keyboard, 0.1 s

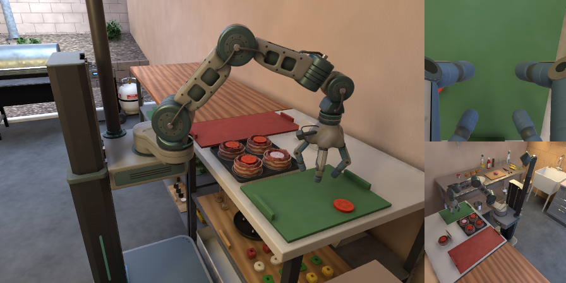R 332 451 735, 0 100 1, 36 -1 93, 72, tips 0 -45 157, 45 0 157, 0 45 157, -45 0 158. Base. Camera 527, 0 44 90, 100 -1 0

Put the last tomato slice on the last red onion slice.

> d10 f1 s21 x1
